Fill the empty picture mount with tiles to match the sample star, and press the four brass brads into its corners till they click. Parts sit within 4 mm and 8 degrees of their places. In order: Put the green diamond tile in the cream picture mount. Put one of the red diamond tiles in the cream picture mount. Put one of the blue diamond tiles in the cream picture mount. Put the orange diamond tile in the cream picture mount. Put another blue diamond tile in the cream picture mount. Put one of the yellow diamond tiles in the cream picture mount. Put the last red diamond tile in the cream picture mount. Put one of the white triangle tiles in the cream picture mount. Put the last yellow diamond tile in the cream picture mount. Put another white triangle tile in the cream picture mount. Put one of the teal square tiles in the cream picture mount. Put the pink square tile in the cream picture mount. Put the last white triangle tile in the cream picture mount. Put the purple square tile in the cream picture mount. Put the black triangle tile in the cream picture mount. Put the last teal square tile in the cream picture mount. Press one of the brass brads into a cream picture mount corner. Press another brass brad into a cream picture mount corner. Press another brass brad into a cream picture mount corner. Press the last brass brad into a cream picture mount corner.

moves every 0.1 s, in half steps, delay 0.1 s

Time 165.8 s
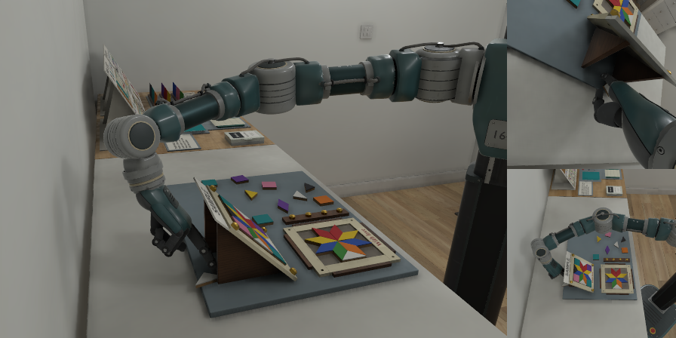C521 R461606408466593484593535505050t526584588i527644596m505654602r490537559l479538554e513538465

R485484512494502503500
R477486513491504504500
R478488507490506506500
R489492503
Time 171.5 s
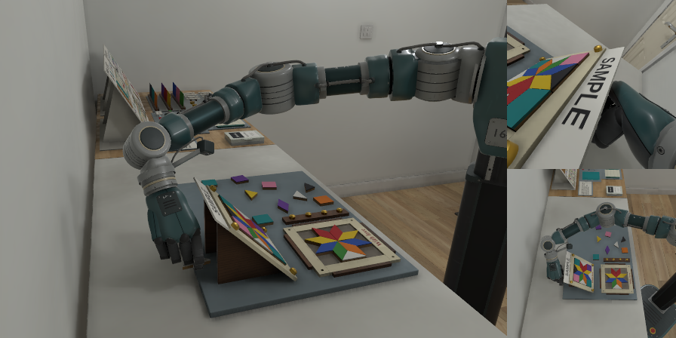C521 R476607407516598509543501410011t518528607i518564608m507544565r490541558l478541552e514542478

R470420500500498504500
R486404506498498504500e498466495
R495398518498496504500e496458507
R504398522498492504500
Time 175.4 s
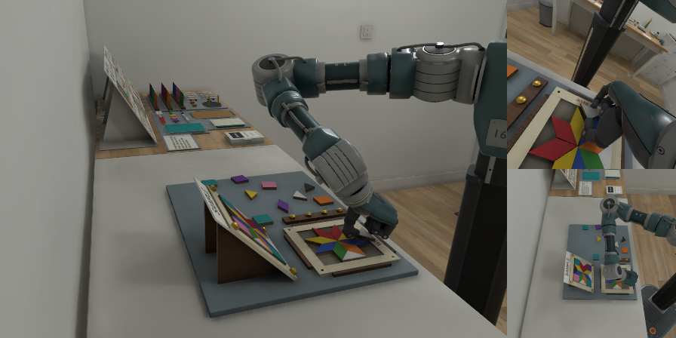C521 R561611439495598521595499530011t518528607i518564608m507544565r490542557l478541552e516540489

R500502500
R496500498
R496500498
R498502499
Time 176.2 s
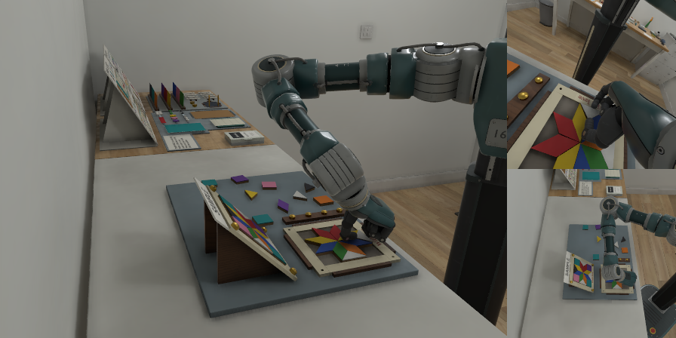C521 R560613439494598521595499530011t517528606i518564608m507544565r490542557l478541552e516540489

hold
Rt499501500i500497499
Rt500500501i500499500
R504502500t500499500i500501500
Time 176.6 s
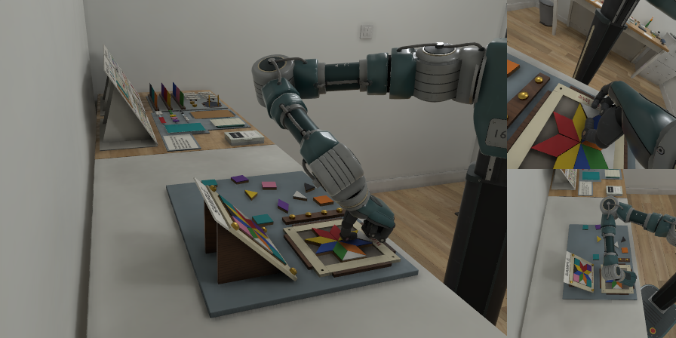C521 R560613439494598521595499530011t517528606i517565608m507544565r490542557l478541552e516540489

Rt500498500i500502500
Rt500497501i500503500
Rt499496501i500503500
Rt499494501i500505499m500499504r500498502l500499502
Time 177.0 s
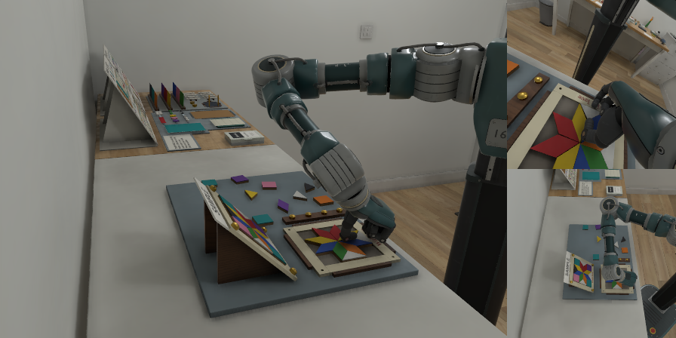C521 R560613439494598521595499530014t518527606i517567609m507544565r490542557l478541552e516540489

Rt499494501m500500506r500499504l500499504
Rt499494501m500500506l500499503
Ri499500500m500500505r500500502
R500500500r500500502l500500502
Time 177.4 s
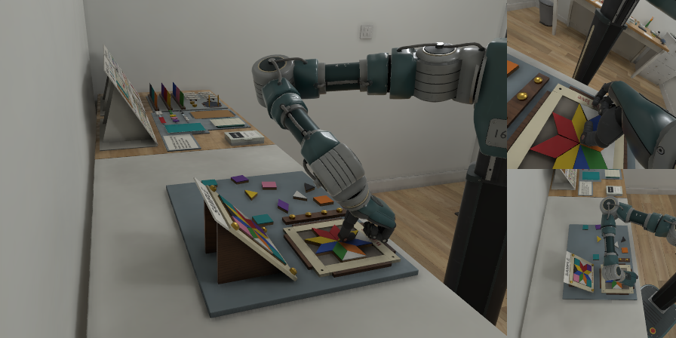C521 R560613439494598521595499530021t517522606i517571608m507544571r490541561l478540556e516540489

R500496500m500500502
R502492501r500500502
R504488502t500501500r500500502l501500502
R503474504493500496500t500503500
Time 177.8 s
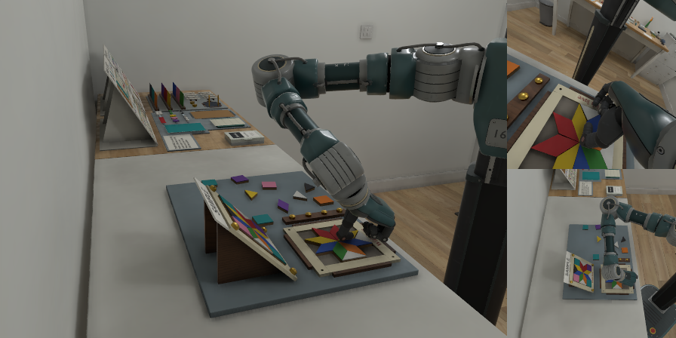C521 R560612439494598521595499530023t516519607i517571608m507544574r490541563l478540557e516540489

R502454505480500494500t500503499r500500502
R502444505474500493500
R502448505474500493500m500500501r500499501
R501464503482500495500t500501500
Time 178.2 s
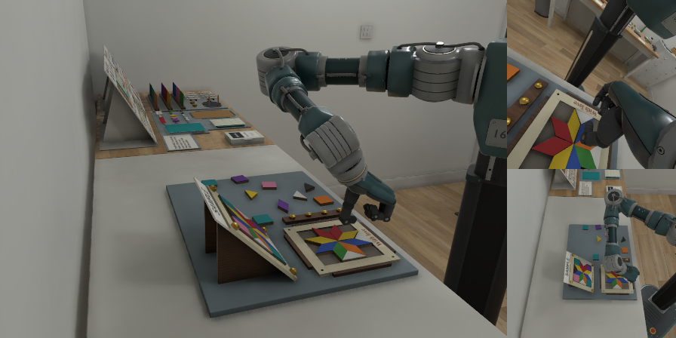C521 R560602439499600507595499530020t517522606i517571608m507544574r490541565l479540559e518536498

R502484501492500498500
hold
hold
hold
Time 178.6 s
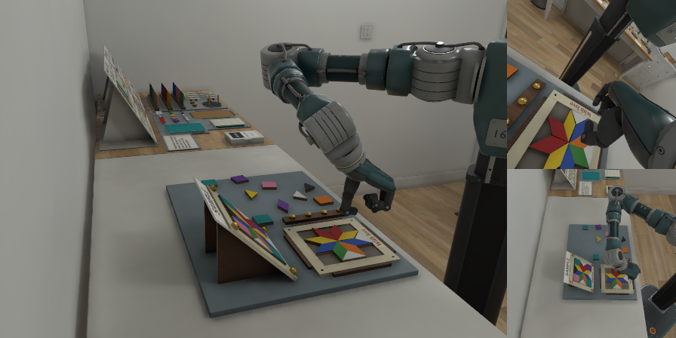C521 R560599439500600500595500530019t516523606i517571608m507544574r490540566l479540559e520534504

B500500497
B500502489
B500504477
R504500500 B499506464
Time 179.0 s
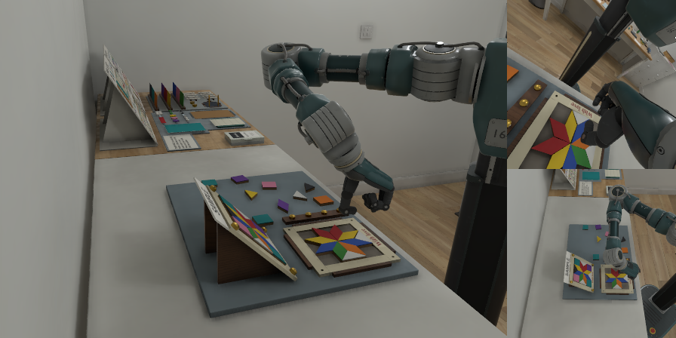C521 R560599440500600501596500528019t516523606i517571608m507544574r490540566l479540559e521534505

B499507452
B499509443
B499510436
B499511430
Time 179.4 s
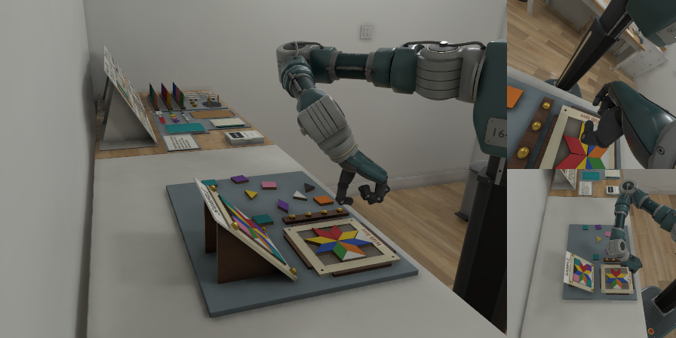C521 R561599451500600501599500513019t516523606i517571608m507544574r490540566l479540559e530534519

B500512426
B500512424
B500512424
B499512427
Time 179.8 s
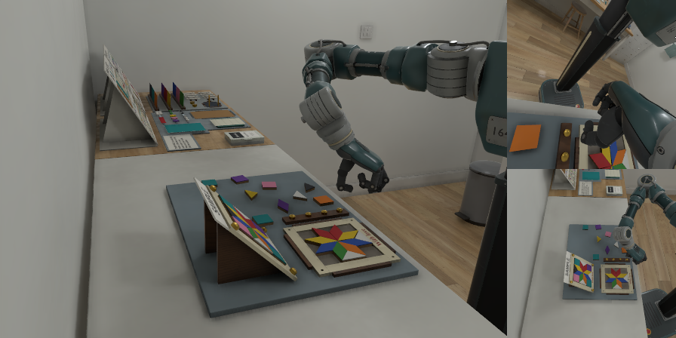C521 R565599467500600501600500490019t516523606i517571608m507544574r490540566l479540559e550534540

B499511431
B499510438
B500508446
B500507456
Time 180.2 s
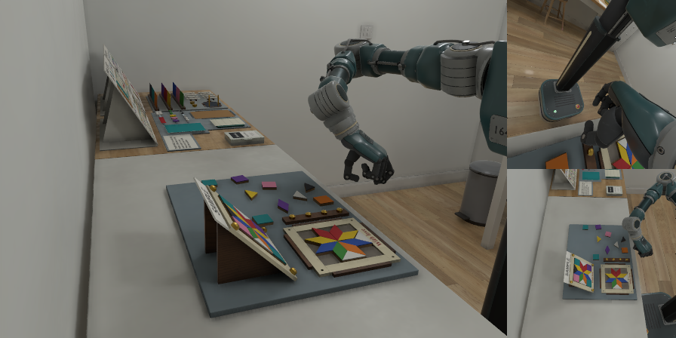C521 R572599480500600500596500470019t516523606i517571608m507544574r490540566l479540559e573534555

B500505467
B499503479
B500501491
hold
